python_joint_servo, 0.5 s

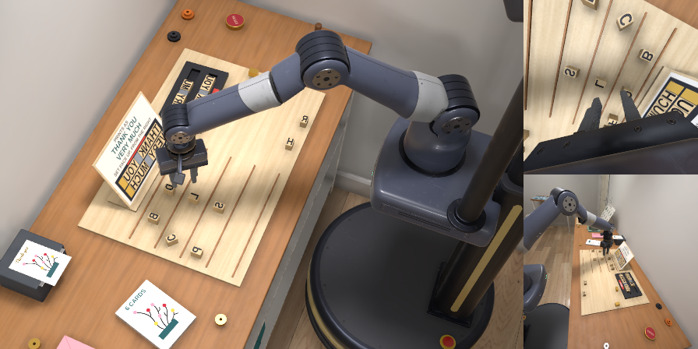R joints -30 63 51 0 66 -99, 589 299 85, 0 -1 -100, 78 63 0, 36. Torso joints 531. Base. Camera 114 1169 1617, 17 -52 -84, -93 -37 4
arm.servo_j([-0.517, 1.108, 0.886, -0.009, 1.149, -1.728])
arm.gripper.move(0.036)
torso.move(0.531)
base.move(0.000, 0.000, 0.000)

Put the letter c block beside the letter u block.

arm.servo_j([-0.684, 1.262, 0.578, 0.002, 1.296, -1.731])
